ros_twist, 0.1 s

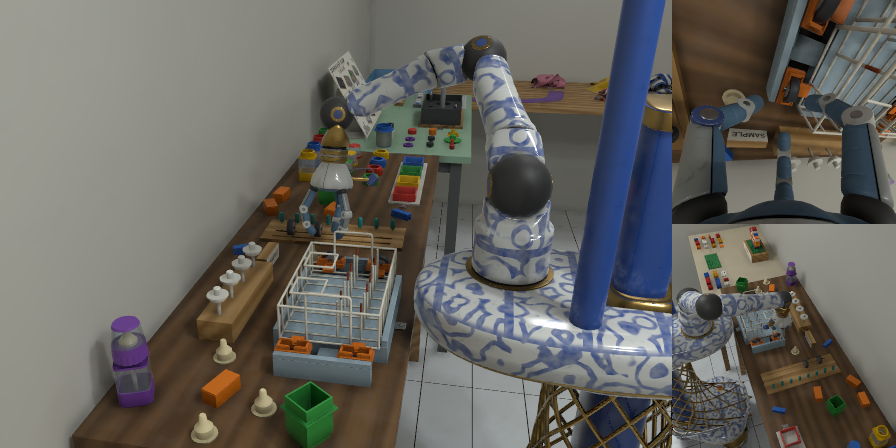R 443 -125 112, 2 24 -97, 16 96 24, 54, tips 0 -35 147, 30 17 147, -31 18 147. Base. Camera 122 1087 686, 22 -89 -41, -97 -24 -1

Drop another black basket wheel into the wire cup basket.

twist: {linear: {x: 0.091, y: -0.201, z: 0.015}, angular: {x: -0.24, y: 0.24, z: -1.57}}
gripper: {position: 0.055}
thumb: {thumb_x: 0.000, thumb_y: 0.000, thumb_z: 0.000}
index: {index_x: 0.000, index_y: 0.000, index_z: 0.000}
middle: {middle_x: 0.000, middle_y: 0.000, middle_z: 0.000}
cmd_vel: {linear: {x: 0.000, y: 0.000}, angular: {z: 0.00}}
